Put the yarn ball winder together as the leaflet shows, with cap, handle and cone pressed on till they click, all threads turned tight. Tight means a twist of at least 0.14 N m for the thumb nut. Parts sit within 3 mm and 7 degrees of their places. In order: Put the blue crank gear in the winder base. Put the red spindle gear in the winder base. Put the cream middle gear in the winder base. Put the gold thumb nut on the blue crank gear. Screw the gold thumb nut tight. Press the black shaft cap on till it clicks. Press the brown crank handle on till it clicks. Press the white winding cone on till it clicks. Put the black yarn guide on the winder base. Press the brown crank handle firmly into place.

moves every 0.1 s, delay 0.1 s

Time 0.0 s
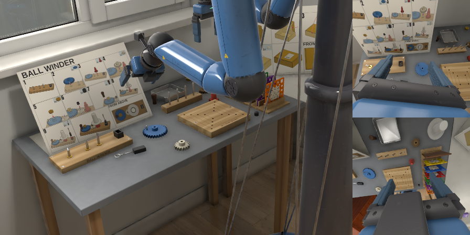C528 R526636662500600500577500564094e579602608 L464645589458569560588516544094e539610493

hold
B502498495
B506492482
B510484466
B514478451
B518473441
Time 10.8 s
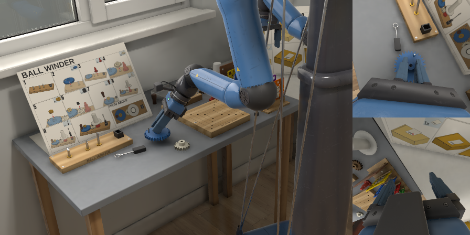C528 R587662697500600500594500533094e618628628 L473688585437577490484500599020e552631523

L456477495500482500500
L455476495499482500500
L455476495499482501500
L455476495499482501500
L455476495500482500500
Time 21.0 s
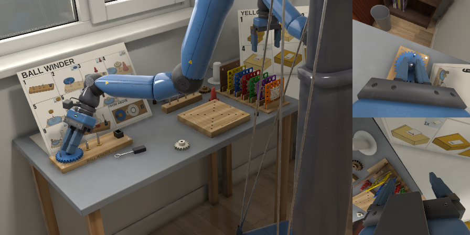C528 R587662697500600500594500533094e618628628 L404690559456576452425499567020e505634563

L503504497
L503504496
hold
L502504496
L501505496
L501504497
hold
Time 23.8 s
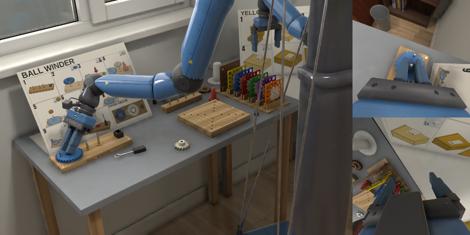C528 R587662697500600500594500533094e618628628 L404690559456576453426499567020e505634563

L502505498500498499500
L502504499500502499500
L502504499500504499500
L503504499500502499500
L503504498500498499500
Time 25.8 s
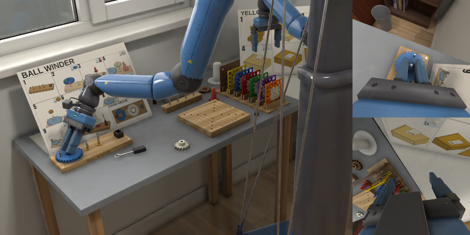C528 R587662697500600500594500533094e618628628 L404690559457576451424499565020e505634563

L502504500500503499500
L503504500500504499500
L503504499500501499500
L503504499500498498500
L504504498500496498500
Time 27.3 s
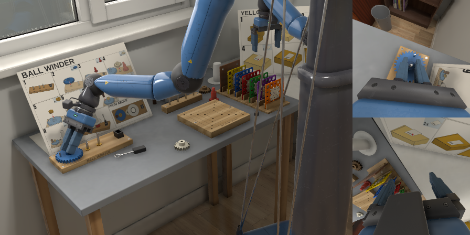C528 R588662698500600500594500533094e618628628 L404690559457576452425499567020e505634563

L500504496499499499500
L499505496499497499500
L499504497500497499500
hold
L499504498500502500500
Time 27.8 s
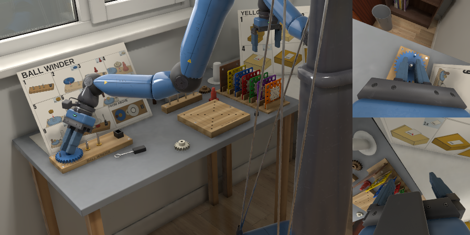C528 R588662698500600500594500533094e618628628 L404690559458577452424500565020e504633563

L499504499500504500500
L499504500500501500500
L500504499500497500500
L501504499500496499500
L501504500500499499500
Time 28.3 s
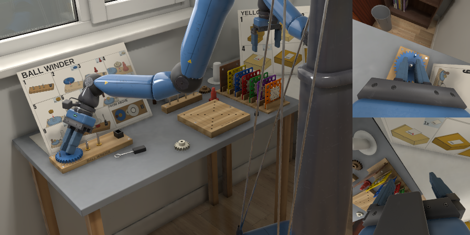C528 R587662697500600500594500533094e618628628 L404690559457576451424499565020e504633563

L501504501500503499500
L502503500500504499500
hold
L501504499500498499500
L501504499500496499500
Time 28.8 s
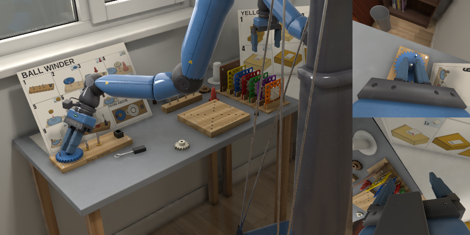C528 R587662697500600500594500533094e618628628 L404690559456576452426500567020e505634563

hold
L501504499501501499500
L501503499501504499500
hold
L500504499500499499500
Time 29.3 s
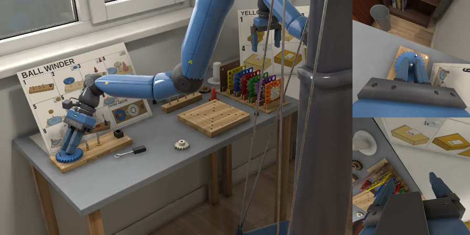C528 R587662697500600500594500533094e618628628 L404690559456577453426499568020e505634563

L501504499500496499500
hold
L501504499500500499500
L500504499500503499500
L500504499500503499500
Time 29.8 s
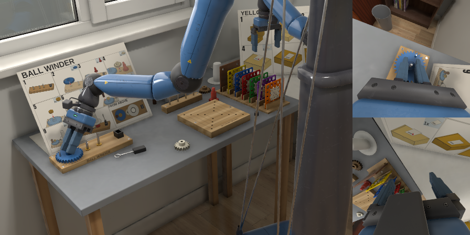C528 R587662697500600500594500533094e618628628 L404690559457576452425499566020e505633563

L501503499500500499500
L501503499500497499500
L501504500500497499500
L501504499
L502504499500502500500
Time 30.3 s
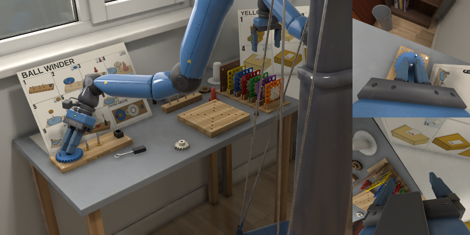C528 R587662697500600500594500533094e618628628 L404690559458576451424500565020e504633563

L501504499500504499500
L501504499500502499500
L502504498500498499500
L502503498500496499500
L501504498
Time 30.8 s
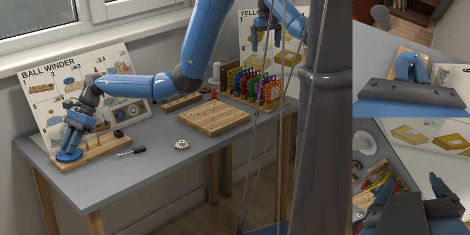C528 R587662697500600500594500533094e618628628 L404690559457576452425499566020e505634563

L501504498500501499500
L501504497500504499500
L500504498500502499500
L500504498500498499500
L500504497500496499500
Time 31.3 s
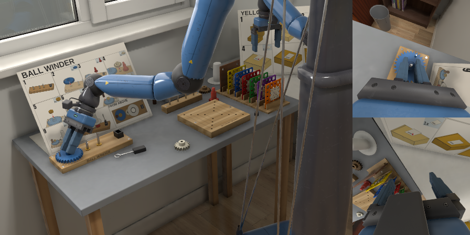C528 R588662697500600500594500533094e618628628 L404690559456577453426499567020e505634563

L500504498
L500504499500501499500
L500504500500503500500
L500504499500503500500
L501504499500500499500
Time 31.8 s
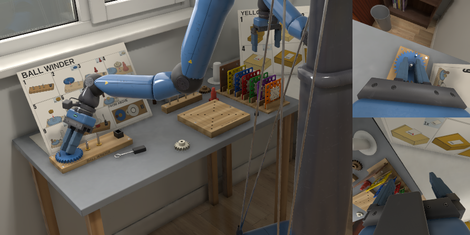C528 R587662697500600500594500533094e618628628 L404690559456576453426499567020e505634563

L502503500500497499500
L502504500500496499500
L502504499500499499500
L501504497500503499500
L500504498500504499500
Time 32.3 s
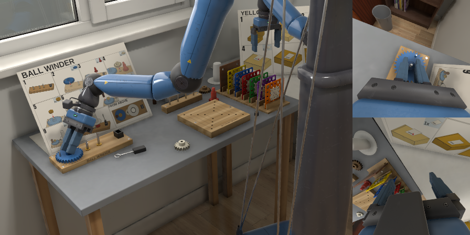C528 R587662697500600500594500533094e618628628 L404690559457576452425499566020e504633563

L500504498500501499500
L500503498500497499500
L500504497500496499500
L501504497
L499504499500502500500
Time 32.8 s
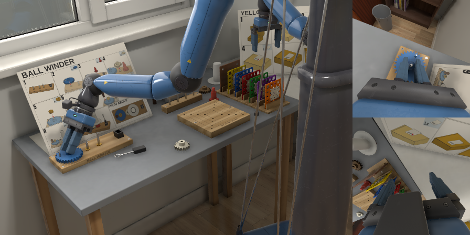C528 R588662697500600500594500533094e618628628 L404690559458577452424500565020e504633563

L499504500500504499500
L499504499
hold
hold
L499501500500500500500
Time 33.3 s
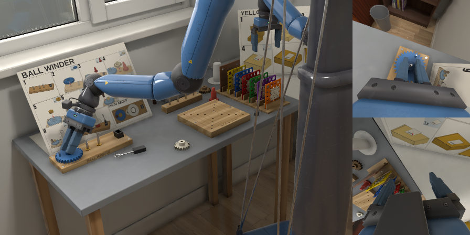C528 R588662697500600500594500533094e618628628 L404690559456577453426500568020e505634563

hold
hold
hold
L500500500
hold
hold
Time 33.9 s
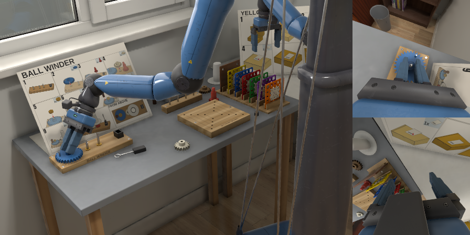C528 R587662697500600500594500533094e618628628 L404690559456577453426500568020e505634563

hold
hold
L500500500500500500517
hold
hold
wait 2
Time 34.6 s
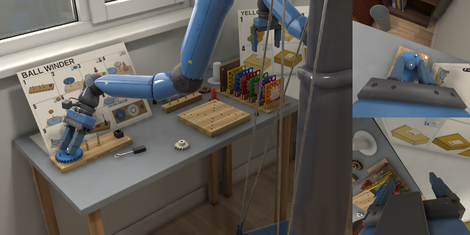C528 R587662697500600500594500533094e618628628 L404690559456577453426500568037e505634563

hold
L503498503500499500500
L508495508500498500500
L514490515500501499500
L520483523500506499500
L525480529501510499500
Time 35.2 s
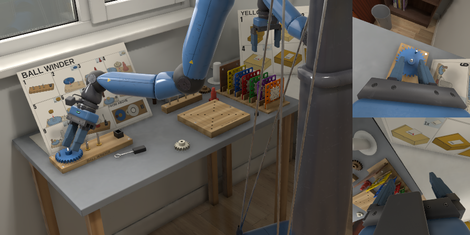C528 R587662697500600500594500533094e618628628 L408687563457577453426500567037e508634563

L529482532501514498500
L532486533500517497500
L534492533500518498500
L536497533501518498500
L538499533501518497500
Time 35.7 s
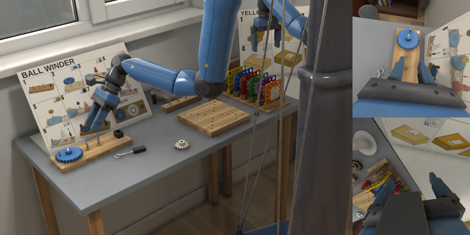C528 R587662697500600500594500533094e618628628 L424679580448579466447502585037e524638560

L538500532501518497500
L538501533501518498500
L539501533500518498500
L539501533500518498500
L539501534501518498500
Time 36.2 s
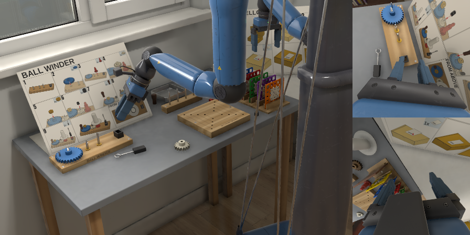C528 R587662697500600500594500533094e618628628 L446679598443581485479503598037e537639551

L539501534501518498500
L540501533500518498500
L540501533500518498500
L540501534500518497500
L540501534500518497500
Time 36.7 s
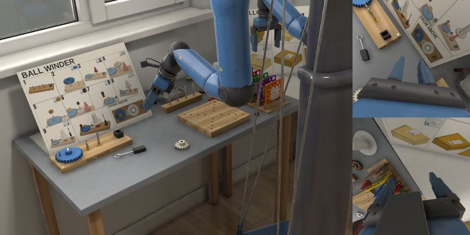C528 R587662697500600500594500533094e618628628 L469679615444583504512503599037e539638543

L540501533500518498500
L540501533500518498500
L541500533500518498500
L541501533500518498500
L541501533500518498500
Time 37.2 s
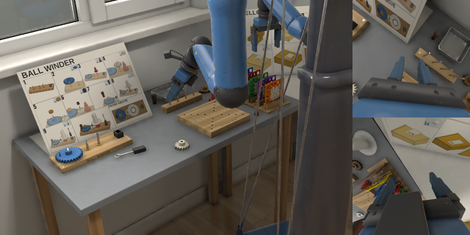C528 R587662697500600500594500533094e618628628 L491679633451585521545503589037e536638542

L541500533500519498500
L541500533500519498500
L541501533500518498500
L539501532500517498500
L536501528500516499500
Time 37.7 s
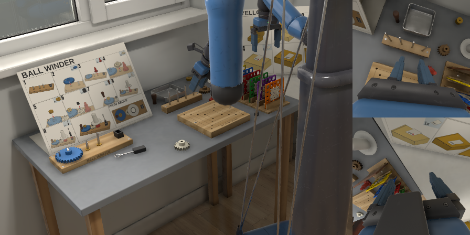C528 R587662697500600500594500533094e618628628 L515679650464586536572502569037e533639550

L529503522500513499500
L519505515500508499500
L510505508500504499500
L504502503
hold
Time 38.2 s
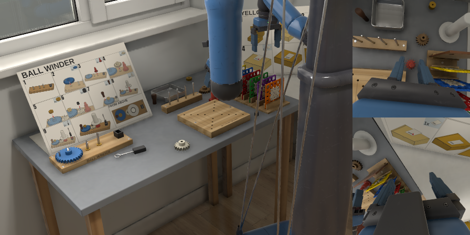C528 R587662697500600500594500533094e618628628 L528681660472587541584501554037e534639557

hold
hold
L501508500501501500500
L501516501501502499500
L501520500
L501521500501501500500
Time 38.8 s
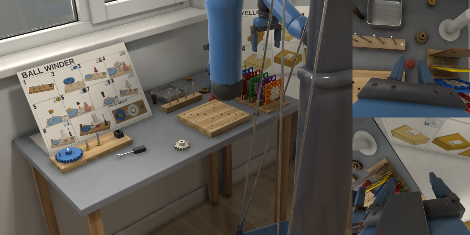C528 R587662697500600500594500533094e618628628 L529685660474587543585500552037e534639556

L501519500
L501514500500501500500
L500507500
L500502500
hold
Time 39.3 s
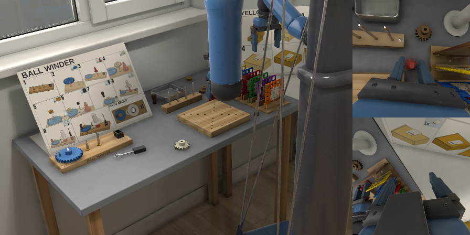C528 R587662697500600500594500533094e618628628 L529693661475586543586500551037e534639556

hold
L500499500500500500463
hold
hold
hold
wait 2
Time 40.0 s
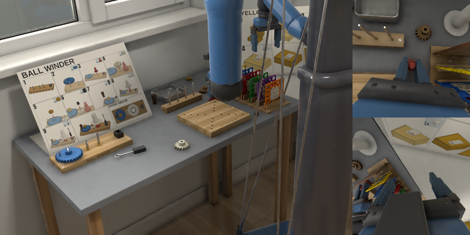C528 R587662697500600500594500533094e618628628 L529693661475586543586500551021e534639556

L500498499
L499491499500499500500
L495484496500497500500
L482485486500492500500
L469490474500488500500
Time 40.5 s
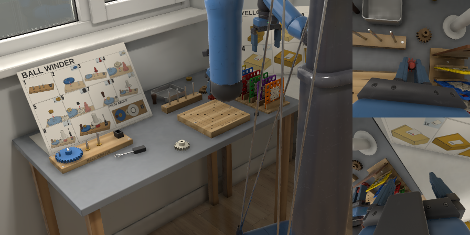C528 R587662697500600500594500533094e618628628 L527689659473586543584499554021e533639555

L461493468500486500500
L459494466500484500500
L458494465500484501500
L458494465499484501500
L458494465499484501500
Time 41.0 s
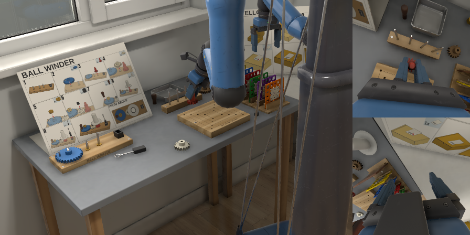C528 R587662697500600500594500533094e618628628 L505685642463587534566499575021e534638543

L458494465500484501500
L458494465500484501500
L458493465500484501500
L458493465500484500500
L458493465499484500500
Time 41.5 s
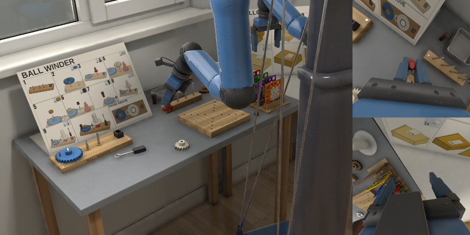C528 R587662697500600500594500533094e618628628 L481682623455587521541499591021e540637538

L458494465499484501500
L458494465499484501500
L458493465500484501500
L458493465500484501500
L458494464499484501500
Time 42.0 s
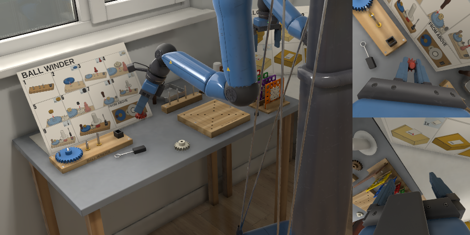C528 R587662697500600500594500533094e618628628 L458678604451587507511499599021e543637543

L459494464499484500500
L458493465499484500500
L459493466499484501500
L462495468499485501500
L467496471500487500500
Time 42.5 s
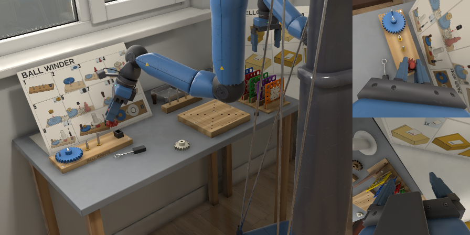C528 R587662697500600500594500533094e618628628 L435675585451587491481499598021e535639553

L476499479500491500500
L485503488499494501500
L492502495
hold
L500500500
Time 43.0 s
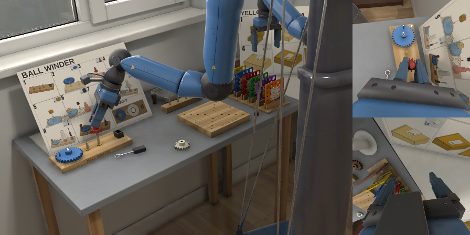C528 R587662697500600500594500533094e618628628 L425676577452586485469500595021e527638557

hold
hold
L501501500
L501503500501501499500
L501504500
L500504500
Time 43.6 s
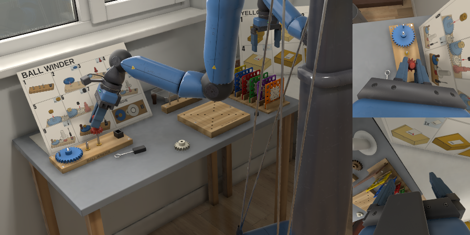C528 R587662697500600500594500533094e618628628 L425676577452587485470499595021e527638557

L500505500
L500505500
L500505500
L500505500
L501505500
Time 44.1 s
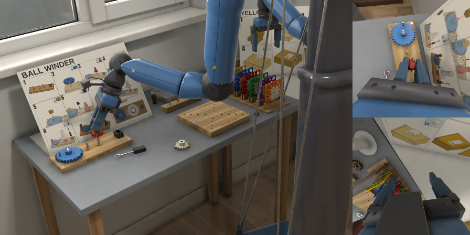C528 R587662697500600500594500533094e618628628 L425679577452587486470499595021e527638557

L500505500
L500505500
L500504500
L500504500
L500505500
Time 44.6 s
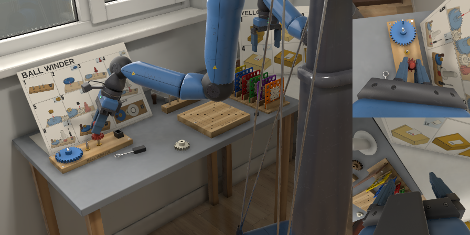C528 R587662697500600500594500533094e618628628 L425682577452587486470499595021e527638556

L500505500
L500505500
L501505500
L501504500
L500504500
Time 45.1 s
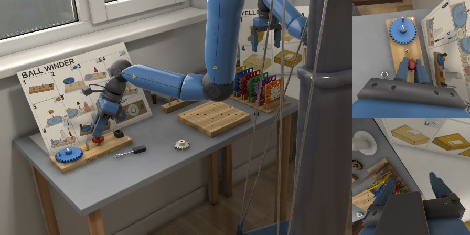C528 R587662697500600500594500533094e618628628 L425685577452587486470499595021e528638556

L500505500
L500505500
L500505500
L500503500
L500502500
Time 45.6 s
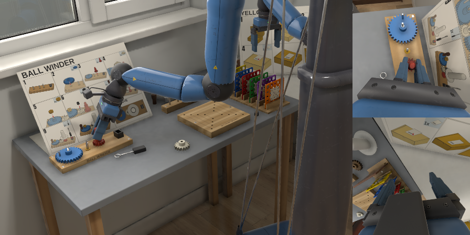C528 R587662697500600500594500533094e618628628 L425688577452587486470499595021e528638556

hold
hold
L500500500
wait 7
L500500500500500500516
hold
hold
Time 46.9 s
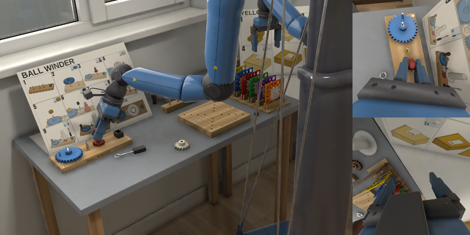C528 R587662697500600500594500533094e618628628 L425688577452587486470499595021e528638556

hold
hold
hold
L502498500
L508493502
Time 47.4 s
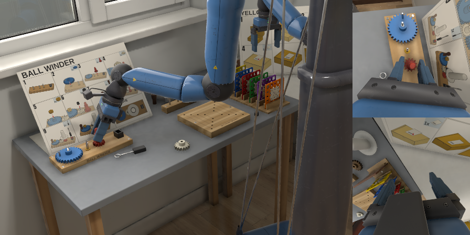C528 R587662697500600500594500533094e618628628 L425688577452587486470499595037e528638556

L516487505
L525478509501499499500
L532472511502498497500
L536468512502497497500
L538467512502497496500
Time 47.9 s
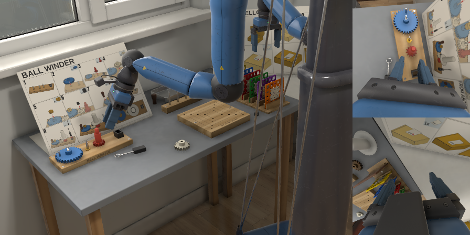C528 R587662697500600500594500533094e618628628 L438677581455588486468498595037e534639554

L539467512501497496500
L541468511500497497500
L545476507500496498500
L549487502499496498500
L550500496499496499500
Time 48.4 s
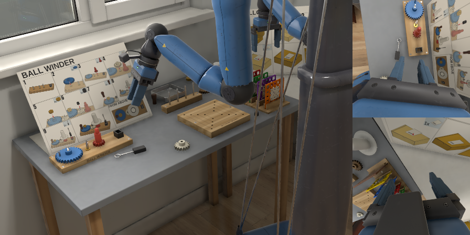C528 R587662697500600500594500533094e618628628 L462661586459590484462499593037e541638548

L549512491499496500500
L548520488498496501500
L546523486498497502500
L544526485499497502500
L539530485499497503500
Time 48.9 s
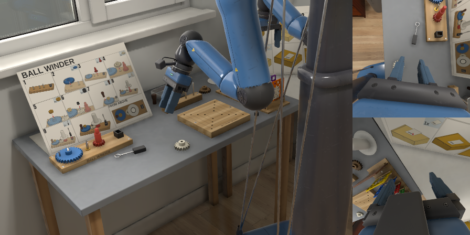C528 R587662697500600500594500533094e618628628 L488669580458588479456501590037e551632526

L524534485499498502500
L509535486500499501500
L500528490
L496518495500500500500
L497509498
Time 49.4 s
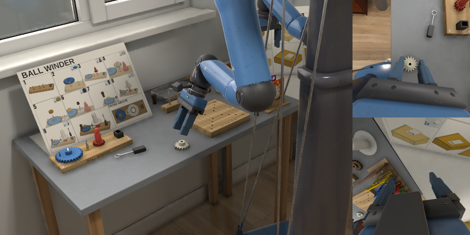C528 R587662697500600500594500533094e618628628 L496686573456587477454500589037e549627511

hold
hold
L500500500
L500504500500497500500
L500508500500494500500
L500513500500493500500
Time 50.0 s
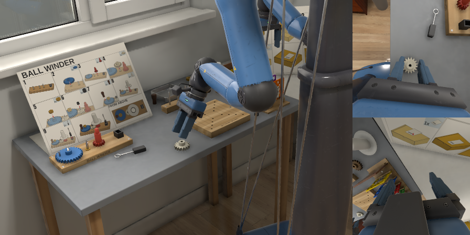C528 R587662697500600500594500533094e618628628 L495688572456587476452500588037e550627512

L500516500500493501500
L500514500500495501500
L500510500500498500500
L501505500
hold
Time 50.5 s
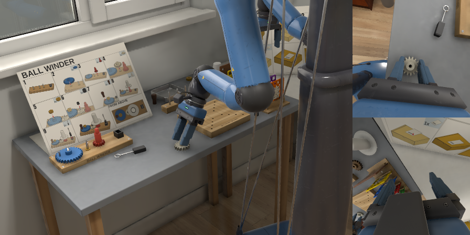C528 R587662697500600500594500533094e618628628 L495695572458586472444500583037e548629516

hold
hold
L500500500500500500463
hold
hold
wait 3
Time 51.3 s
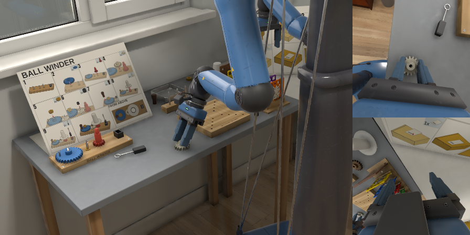C528 R587662697500600500594500533094e618628628 L495696572458586472444500583025e548629516

hold
hold
L499494500
L498485500
L491478503500498499500
